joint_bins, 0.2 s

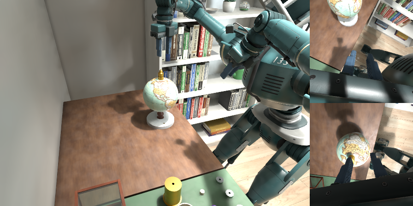R joints 144 58 -119 106 -60 100 113, 387 -291 329, 1 0 -100, -93 -37 -1, 41. L joints 115 28 -72 131 -70 72 36, 247 -27 318, 12 -46 -88, -97 -26 1, 26. Torso joints 317. Base. Camera 704 518 616, -27 -80 -53, -95 32 -1

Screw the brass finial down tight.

done
